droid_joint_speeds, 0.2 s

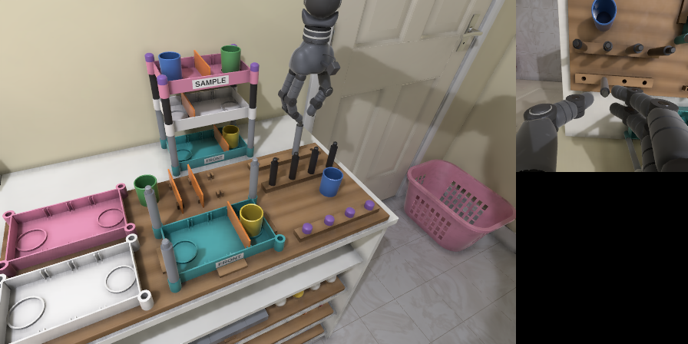R joints 129 53 -135 97 -76 20 59, 759 -508 176, 0 -1 -100, 36 93 -1, 25, tips 0 -24 176, 15 23 178, -15 24 178. Torso joints 599. Base. Camera 383 116 577, 48 -58 -66, -74 -67 6

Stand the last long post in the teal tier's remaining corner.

[-0.08, 0.02, 0.01, 0.02, 0.05, -0.06, 0.02, 0.84, 0.000, 0.000, 0.000, 0.000, 0.000, 0.000, 0.000, 0.000, 0.000, -0.001, 0.000, 0.000, 0.00]
